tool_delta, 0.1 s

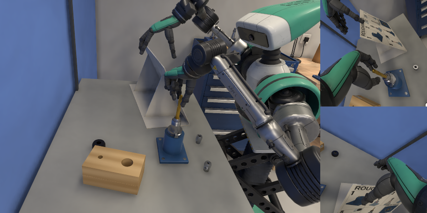R 19 241 806, 0 100 0, -100 0 9, 96, tips 15 -12 123, 21 106 124, 4 106 125, -13 107 122, -28 104 102. L 99 326 627, 0 100 6, 42 5 -91, 26, tips 15 -26 125, 24 -66 125, 6 -66 125, -10 -40 59, -22 -40 53. Base. Camera 1392, 6 50 87, 99 -11 0

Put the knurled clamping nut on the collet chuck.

R500500500 L495495466499501500531t500517500i500482500m500482500r500500503l501501505
